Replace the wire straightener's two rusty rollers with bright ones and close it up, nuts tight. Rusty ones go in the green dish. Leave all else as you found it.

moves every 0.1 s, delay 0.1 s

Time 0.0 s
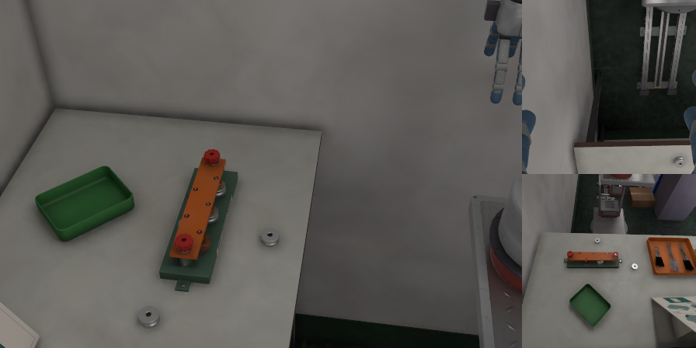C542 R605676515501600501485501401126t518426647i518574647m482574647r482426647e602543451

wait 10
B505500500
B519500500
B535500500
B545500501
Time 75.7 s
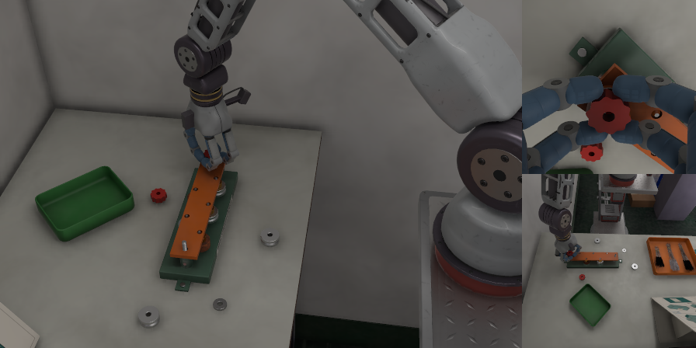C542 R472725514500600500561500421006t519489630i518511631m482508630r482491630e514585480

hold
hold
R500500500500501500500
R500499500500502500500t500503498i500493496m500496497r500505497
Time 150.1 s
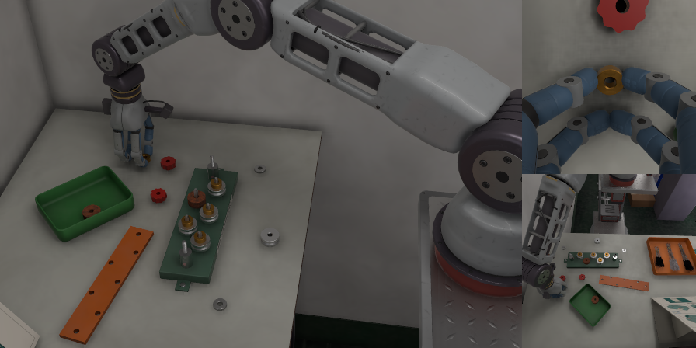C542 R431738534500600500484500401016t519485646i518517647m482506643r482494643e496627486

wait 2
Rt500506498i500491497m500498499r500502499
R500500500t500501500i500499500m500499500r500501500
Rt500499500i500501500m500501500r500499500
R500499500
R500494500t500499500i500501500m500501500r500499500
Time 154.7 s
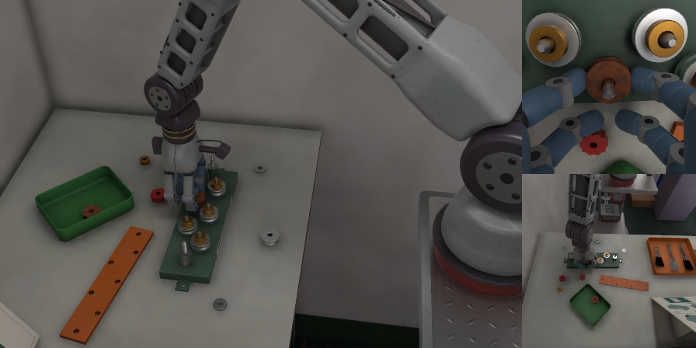C542 R461732496500600500484500401030t519477646i518523646m482511643r482489643e504589471

R500485500
R500483500
R500483500
R500482500
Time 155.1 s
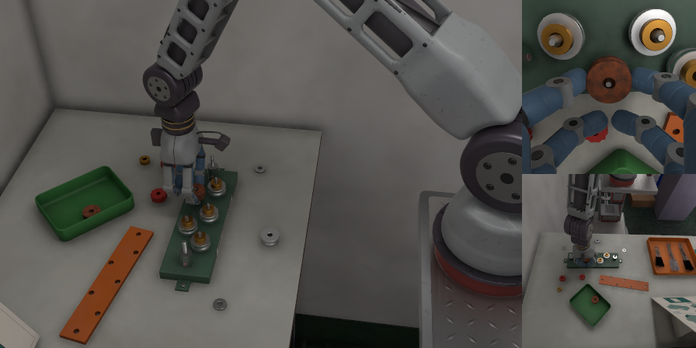C542 R461725496500600500484500401030t519477646i518523646m482509642r482491642e506585469

R494482501500502500500
R483481503500507500500
R467484505500513500500
R453492508500519500500
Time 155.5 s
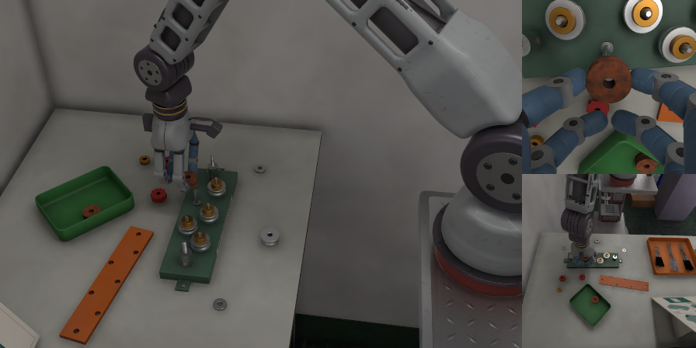C542 R454718497500600500475500403030t519477646i518523646m482509642r482491642e507583467

R444501510500524499500
R441506511500527500500
R442509510500527500500
R445512510500525500500
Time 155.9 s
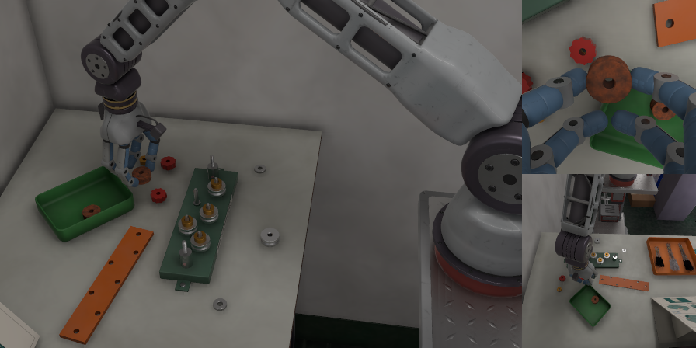C542 R430720502501600500442500419030t519477646i518523646m482509642r482491642e496599468

R451513509500521500500
R459513508500517501500
R469511506500512501500
R479509504500507501500
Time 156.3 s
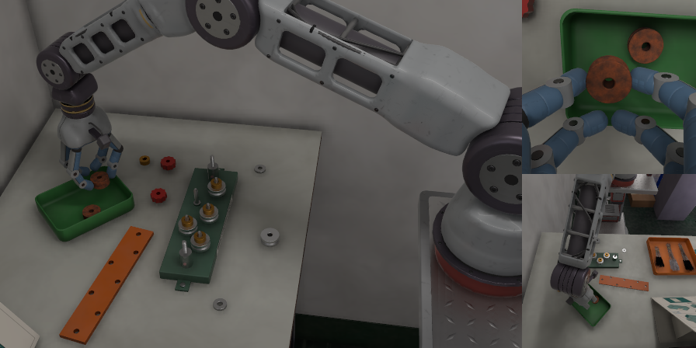C542 R413725505501600499423500436030t519477646i518523646m482509642r482491642e488619469

R488506502501504501500
R495502501
R498500500
hold
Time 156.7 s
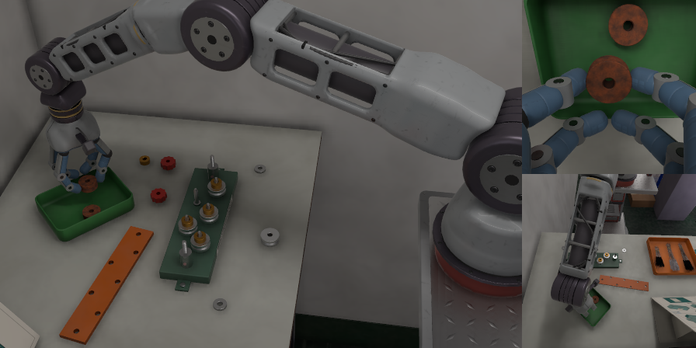C542 R410727505500600500421500439030t519477646i518523646m482509642r482491642e487623469

hold
R501502500
R502506500
R502511500
R501515500
